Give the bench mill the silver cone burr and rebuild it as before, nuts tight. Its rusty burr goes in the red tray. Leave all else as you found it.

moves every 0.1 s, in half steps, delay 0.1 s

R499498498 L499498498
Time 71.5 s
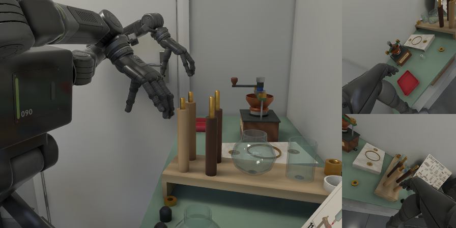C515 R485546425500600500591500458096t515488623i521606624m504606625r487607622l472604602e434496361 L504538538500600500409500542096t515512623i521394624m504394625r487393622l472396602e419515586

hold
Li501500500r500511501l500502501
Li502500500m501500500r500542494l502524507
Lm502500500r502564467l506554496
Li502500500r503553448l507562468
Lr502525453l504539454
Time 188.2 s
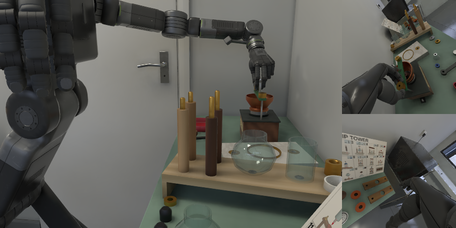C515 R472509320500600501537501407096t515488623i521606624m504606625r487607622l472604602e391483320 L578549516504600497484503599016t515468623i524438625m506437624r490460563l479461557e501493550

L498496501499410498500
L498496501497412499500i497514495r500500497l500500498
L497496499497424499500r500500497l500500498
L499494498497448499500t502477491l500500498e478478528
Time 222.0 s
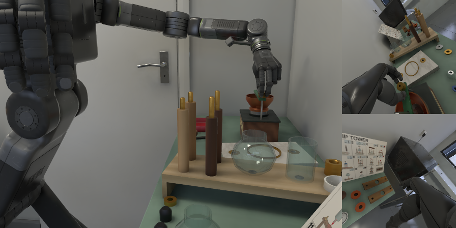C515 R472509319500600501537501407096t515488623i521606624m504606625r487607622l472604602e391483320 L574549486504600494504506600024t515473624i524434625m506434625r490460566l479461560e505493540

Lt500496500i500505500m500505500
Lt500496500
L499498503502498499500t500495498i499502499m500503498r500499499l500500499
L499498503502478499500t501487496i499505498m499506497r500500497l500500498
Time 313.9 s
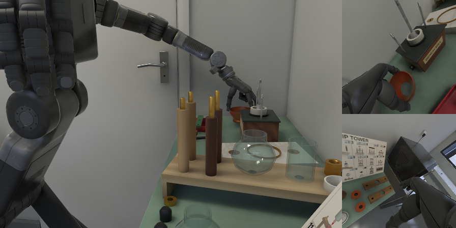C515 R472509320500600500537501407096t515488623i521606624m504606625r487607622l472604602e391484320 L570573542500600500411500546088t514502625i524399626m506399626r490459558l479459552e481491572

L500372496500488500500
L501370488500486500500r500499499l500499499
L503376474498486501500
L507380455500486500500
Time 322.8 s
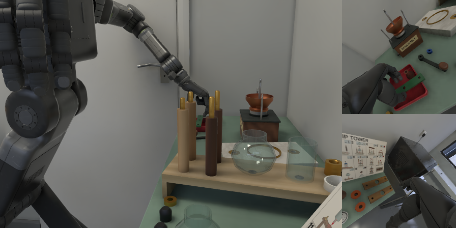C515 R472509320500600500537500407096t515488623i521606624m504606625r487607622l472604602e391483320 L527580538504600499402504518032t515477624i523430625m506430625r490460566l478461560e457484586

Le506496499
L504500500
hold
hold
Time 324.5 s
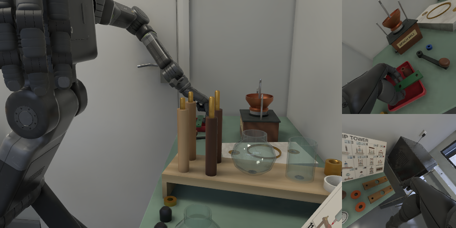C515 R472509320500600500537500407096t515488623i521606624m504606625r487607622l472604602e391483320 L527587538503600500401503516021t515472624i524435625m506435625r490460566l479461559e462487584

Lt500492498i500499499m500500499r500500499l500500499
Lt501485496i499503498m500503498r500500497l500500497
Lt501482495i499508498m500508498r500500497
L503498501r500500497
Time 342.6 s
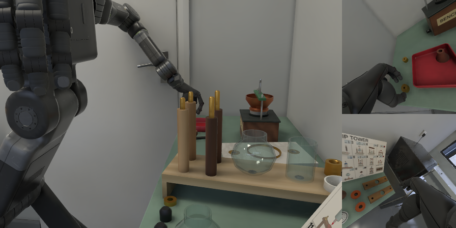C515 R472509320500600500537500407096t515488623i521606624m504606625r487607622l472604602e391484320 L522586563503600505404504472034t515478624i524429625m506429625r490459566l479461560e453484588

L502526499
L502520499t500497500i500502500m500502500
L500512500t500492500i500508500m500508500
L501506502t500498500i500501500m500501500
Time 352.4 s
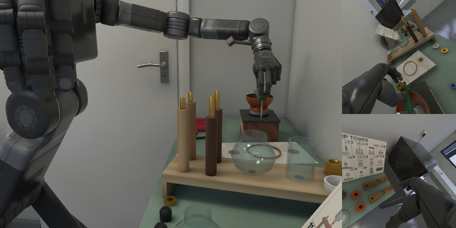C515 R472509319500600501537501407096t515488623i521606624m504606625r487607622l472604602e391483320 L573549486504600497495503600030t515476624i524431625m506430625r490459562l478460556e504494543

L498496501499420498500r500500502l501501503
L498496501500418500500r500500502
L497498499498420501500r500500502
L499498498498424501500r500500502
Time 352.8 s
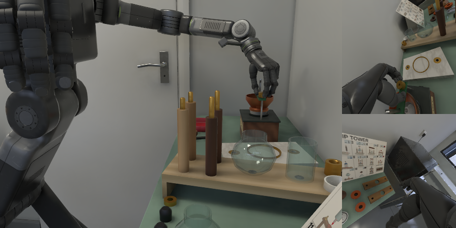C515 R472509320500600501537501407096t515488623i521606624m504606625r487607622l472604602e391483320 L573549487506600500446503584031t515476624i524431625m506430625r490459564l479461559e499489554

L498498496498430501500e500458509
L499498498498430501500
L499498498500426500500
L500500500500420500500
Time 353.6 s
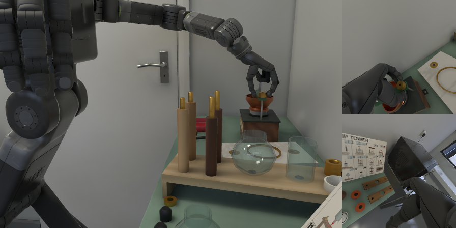C515 R472509320500600500537501407096t515488623i521606624m504606625r487607622l472604602e391483320 L573549486504600504401504490031t515476624i524431625m506430625r490459566l479461559e504486546

L503498501500372500500
L503498501501372502500e538518376
L501500502501374502500
L500498500501388502500
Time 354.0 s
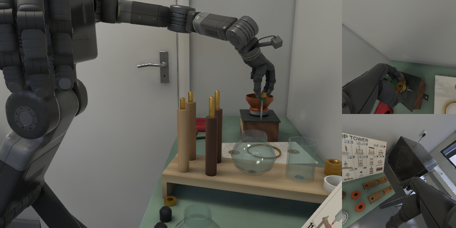C515 R472509319500600501537501407096t515488623i521606624m504606625r487607622l472604602e391483320 L574549485500600505440504420031t515476624i524431625m506430625r490459566l479461559e511489525

L496502502501410502500t500498500i500502500m500503500
L497500504501444502500t500496500i500504500m500505500
L497500504500474500500
L499498503500492500500t500497500i500504500m500505500
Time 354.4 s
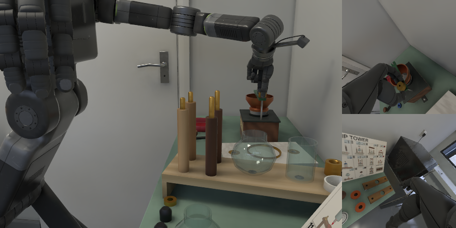C515 R472509319500600501537501407096t515488623i521606624m504606625r487607622l472604602e391483320 L574549485497600505479504402024t515473624i524434625m506434625r490459566l479461559e512491511

Lt500497500i500504500m500505500
Li500504500
L499498503500506500500t500501500i500499500m500501500
L499498503500530500500t501491498i499503499m500505498r500500499l500500499e499490536
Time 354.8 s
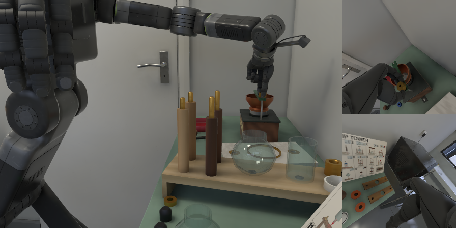C515 R472509320500600501537501407096t515488623i521606624m504606625r487607622l472604602e391483320 L574549485497600505479504402020t515472624i524437625m506437626r490459566l479461559e512491511

L499498503500558500500t502480494i499509497m499509496r500500497l500500497
L499498503500590500500t503473490i498513496m499513494l501500497
L497498504500612500500r500500497e482480615
L497498504498626501500t503474490i498513496m500513494r500500497l501499498
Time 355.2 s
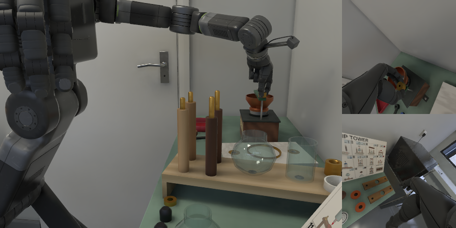C515 R472509319500600501537501407096t515488623i521606624m504606625r487607622l472604602e391483320 L574549485500600506434504425016t515469624i523438625m506439625r490459563l479461557e511489527

L497498504498628501500t502474490l500500498
L497498504498626501500r500500497l500500498e458482608
L497498504499626498500t501476491m499512495r499500497l500500498
L499498503499614498500t501478492i498512496m499511495l500499498e462478573
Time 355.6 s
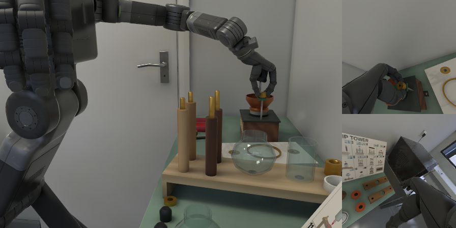C515 R472509320500600501537501407096t515488623i521606624m504606625r487607622l472604602e391483320 L574549486503600505400503497016t516469624i524437625m506439625r490460559l479461554e503485547

L497498504497602499500t500480493i498511496m499510496r500499498l500499498
L497498504498588501500t500481494m500510496r500499498l500499498
L499498503498580501500t500482494e489488519
L500498504500574500500i499511497m500510496r500499499l500499499
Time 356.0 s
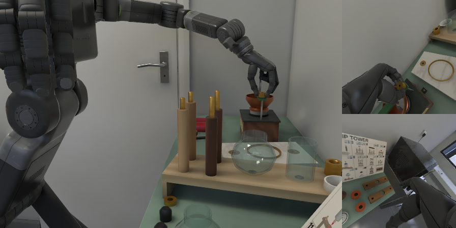C515 R472509320500600501537501407096t515488623i521606624m504606625r487607622l472604602e391483320 L573549486505600502417503555016t515469624i523437625m506438625r490459557l478459552e499482555

L500498504500570500500t501483494i499510497l500499499
L500496504500570500500
L502496504500574500500r499499499e504554480
L502496504498580501500e512570461
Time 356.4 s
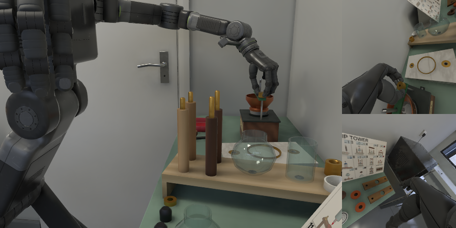C515 R472509319500600501537501407096t515488623i521606624m504606625r487607622l472604602e391484320 L574549486506600500450503587016t515469624i524437625m506439625r490458556l478458551e500487553

L502498504498582501500e519568442
L500498504498582501500
L499498503500568500500t500490497i499506498m500506498
L499498503500546500500t500498500i500501500m500501500
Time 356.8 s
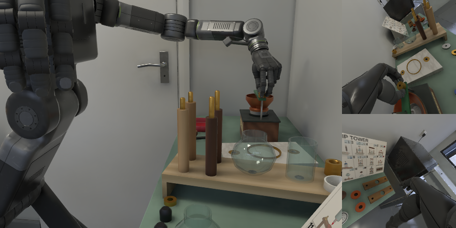C515 R472509320500600501537501407096t515488623i521606624m504606625r487607622l472604602e391483320 L574549486504600496499504600016t516469624i524437625m506439625r490457556l478458551e504496541

Lt500501500i500499500m500499500
L497498504500506500500t500501500i500498500m500498500
Lt500501500i500498500m500498500
L499498503t500502500i500498500m500498500
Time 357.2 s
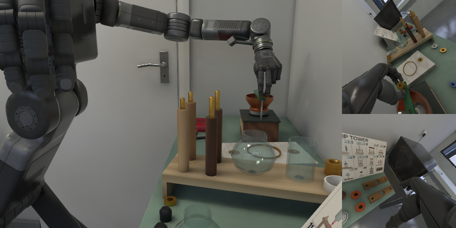C515 R472509320500600501537501407096t515488623i521606624m504606625r487607622l472604602e391483320 L574549486504600496508504600021t516471624i524435625m506436626r490457556l478458551e506496538

Lt500505500i500495500m500493499r500501502l500501502
Lm500493499r500501504l500501503
Lm501495500r501503505l501503504
Lm501499500r500501506l501501505
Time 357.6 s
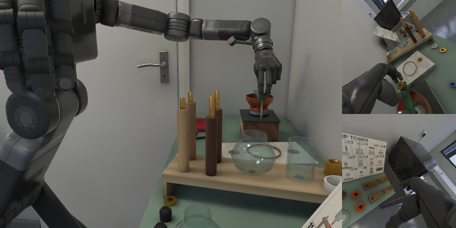C515 R472509320500600501537501407096t515488623i521606624m504606625r487607622l472604602e391483320 L574549486504600496508504600031t516476624i524430625m506429625r490459559l478460554e506496538

L499498503500490500500r500500504
L498498501500464500500r500500504l500500503
L497500504500436500500t499500500r500500502
L497500504499420498500r500500502l500500502
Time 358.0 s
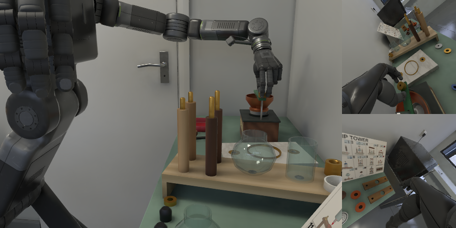C515 R472509319500600501537501407096t515488623i521606624m504606625r487607622l472604602e391483320 L574549486504600498488503599031t515476624i524430626m507430625r490460564l478461558e503496544

L497498504499414498500r500500502
L497496499497414499500
L496496497498416501500l501500501
L498498496498420501500
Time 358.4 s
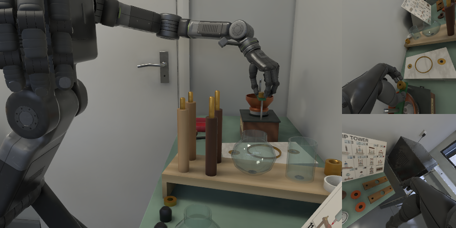C515 R472509320500600501537501407096t515488623i521606624m504606625r487607622l472604602e391483320 L573549486506600500438503578031t515476624i524430626m507430625r490460566l478460559e497494555

L499498498498420501500
L500500500500414500500
L502496499499410498500
L502498499499402498500
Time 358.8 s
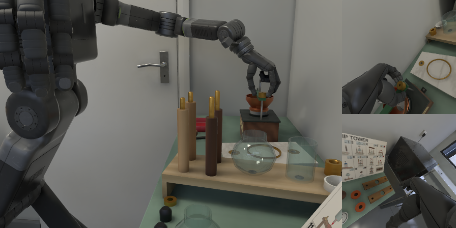C515 R472509320500600501537501407096t515488623i521606624m504606625r487607622l472604602e391483320 L573549486505600503406504535031t515476624i524430626m507430625r490460566l479461560e498493554

L503498501500390500500
L502500499500378500500e544516411
L504500498500372500500
L503498501500370500500
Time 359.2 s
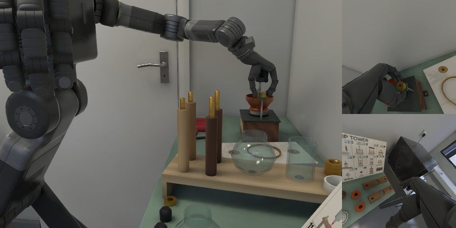C515 R472509320500600500537501407096t515488623i521606624m504606625r487607622l472604602e391483320 L574549485503600504408504462031t515476624i524430626m507430625r490460566l479461560e505496540

L501500502501372502500e537512372
L499500503502380504500
L498498501502396504500
L496500502501422502500t500496500i499506500m500505500
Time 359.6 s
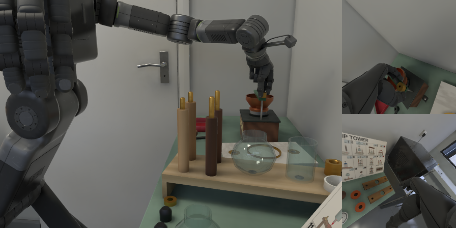C515 R472509319500600501537501407096t515488623i521606624m504606625r487607622l472604602e391483320 L574549485498600505461504408031t515476624i524430626m507430625r490460566l479461560e510498517

L496500502501456502500
L497500504500482500500i500506500m500505500
Lt500497500i500505500m500505500
Lt500497500m500504500
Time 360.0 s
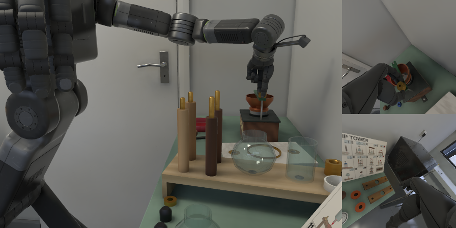C515 R472509320500600501537501407096t515488623i521606624m504606625r487607622l472604602e391483320 L574549485497600504480504402021t515472624i524436626m507435625r490460566l479461560e511498510

Lt500497500i500501499
L498498501500514500500i499504499
L498498501500540500500t501487496i499509497m499506497r500500498l500500498
L499498503500572500500t502478492i498514496m499511495r500500497e493498579
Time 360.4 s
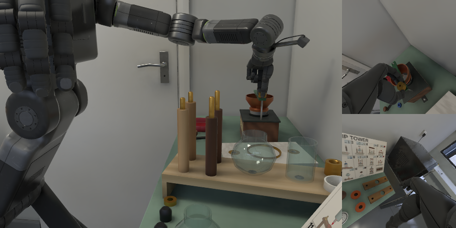C515 R472509319500600501537501407096t515488623i521606624m504606625r487607622l472604602e391483320 L574549485498600505470504405018t515470624i524437626m506437625r490460566l479461559e510499514

L498498501500600500500t502483494i498511497m499509496l501500497
L497498504500618500500i498511497m500509497r500500497
L497498504500624500500t502483495r500500497l501499498e467486626
L497498504498626501500t502481494i498511496m500509496r500500497l500500498
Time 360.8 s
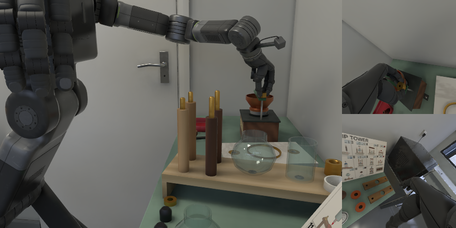C515 R472509320500600501537501407096t515488623i521606624m504606625r487607622l472604602e391483320 L574549486501600506415504447016t515469624i524439626m506439625r490460562l479460556e506497535

L496498502498626501500t501479493i498511496m500509496r500500497l500500498
L497498504498622501500t501480493r500500497l500500498e455480592
L497498504499612498500t501482494m500508496l500499498e467472566
L497498504498600501500t501484495i498510497r500499497l500499498
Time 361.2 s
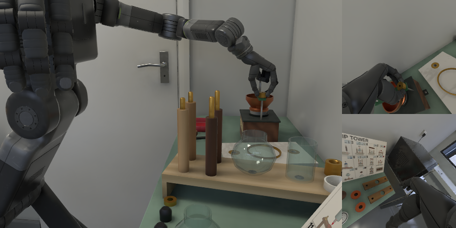C515 R472509320500600501537501407096t515488623i521606624m504606625r487607622l472604602e391483320 L574549486505600504403504523015t515469624i524439626m506438625r490460559l479460554e499493552

L497498504498590501500t501485496m500508497l500499498
L500498504498584501500
L500498504497578499500t501486496r500499499l500499499
L500498504498578501500t501487496i498510497l500499499
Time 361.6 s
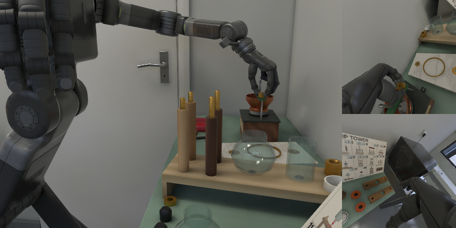C515 R472509320500600501537501407096t515488623i521606624m504606625r487607622l472604602e391483320 L573549486506600501430504572016t515469624i524438626m506438625r490459557l478459552e497492555

L500498504500580500500t500488496i498509497m500507497r499499499
L502498504500584500500t500490497i498508497r499499499
L502498504498582501500t500491497m500506497e528532438
L502498504499582503500t500490497r500499499
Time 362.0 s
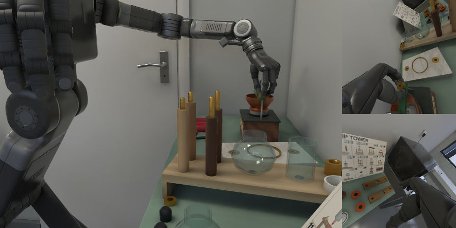C515 R472509319500600501537501407096t515488623i521606624m504606625r487607622l472604602e391483320 L574549486506600498476504597016t515469624i524438626m506438625r490458556l478458551e501496548

L500498504499566503500t500494499i499505499m500503499r500499500
L499496503500542500500t500499500i500501500m500501500r500501500
L499498503500518500500t500501500i500499500m500499500r500501500
Lt499501500i500499500m500498500
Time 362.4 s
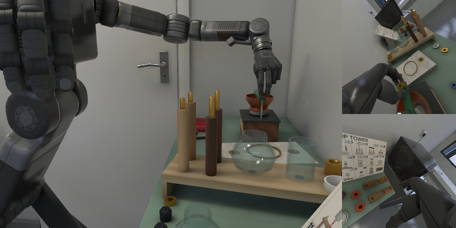C515 R472509319500600501537501407096t515488623i521606624m504606625r487607622l472604602e391483320 L574549486505600496508504600018t516470624i524437626m506437626r490458556l478458551e505497538

Lt499502500i500498500m500498500
Lt499503500i500498500m500497500
Lt500505500i499493500m500494500r500500503l500501501
Li499494499m500493499r500501504l501502505
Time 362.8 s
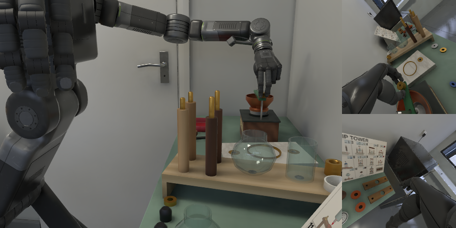C515 R472509320500600501537501407096t515488623i521606624m504606625r487607622l472604602e391483320 L574549486505600496508504600025t515473624i524433626m506433625r490459556l478458551e505497538

Li499496500m500496500r500501507l500502504
Lm500499500l501502504
L498498501i500501500m500501500r500501503l500501504
Lr500500502l501501504
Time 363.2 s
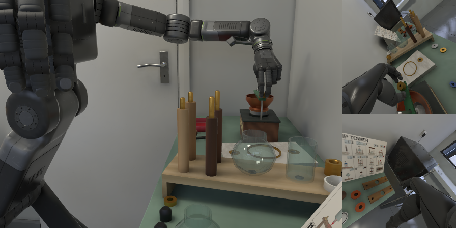C515 R472509320500600501537501407096t515488623i521606624m504606625r487607622l472604602e391483320 L574549486505600496508504600031t515476624i523429626m506429625r490460563l478461556e505497538

Lr500500502l500500502
Lr500500502l500500502
Lr500500502l500500501
L499498503500498500500
L498498501500476500500
L498498501500448500500
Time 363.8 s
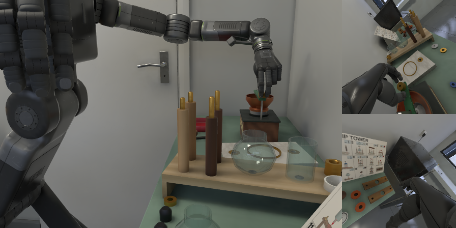C515 R472509320500600501537501407096t515488623i521606624m504606625r487607622l472604602e391483320 L574549486505600496507504600031t515476624i524430625m506430625r490460566l478461560e505497539

L499500503500424500500
L497498504500416500500
L496498502498414501500e470478558
L497498499498416501500
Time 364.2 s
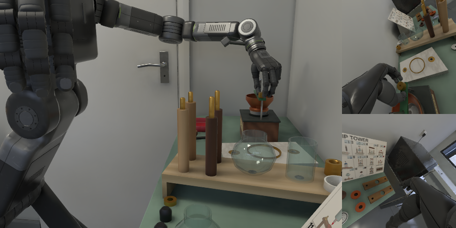C515 R472509320500600501537501407096t515488623i521606624m504606625r487607622l472604602e391483320 L574549486505600500460503592031t515476624i524430625m506430625r490460566l478461560e498497552

L499498498498416501500e489486523
L498498496500416500500
L499498498500412500500
L500498500499408498500
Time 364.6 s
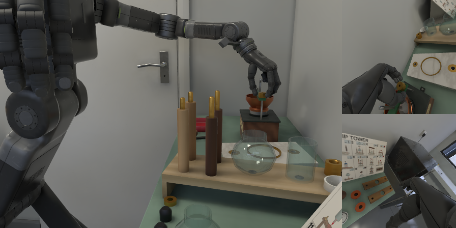C515 R472509320500600501537501407096t515488623i521606624m504606625r487607622l472604602e391483320 L573549486505600502419502558031t515476624i524430625m506430625r490460566l478461560e497495555

L503498501499402498500
L504498500500390500500
L504498500500378500500
L504498498502372499500e545516394
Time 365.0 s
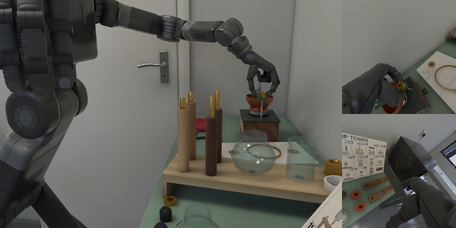C515 R472509320500600500537501407096t515488623i521606624m504606625r487607622l472604602e391483320 L573549485503600504400503496031t515476624i524430625m506430625r490460566l478461560e502498545

L503500501503370501500
L503498501503372501500
L501500502501378502500e530504368
L498500501501392502500
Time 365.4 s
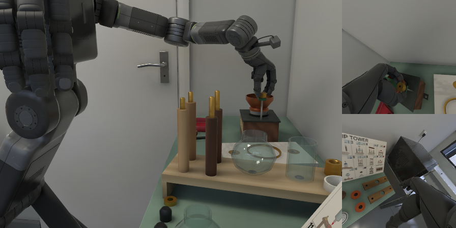C515 R472509319500600501537501407096t515488623i521606624m504606625r487607622l472604602e391483320 L574549485499600505435504424031t515476624i524430625m506430625r490460566l478461560e509501523

L497498504501416502500t500497500i500504500m500503500
L497500504501450502500t500496500i500505500m500504500
L497500504501478502500t500496500i500505500m500504500
Lt500496500i500505500m500504500
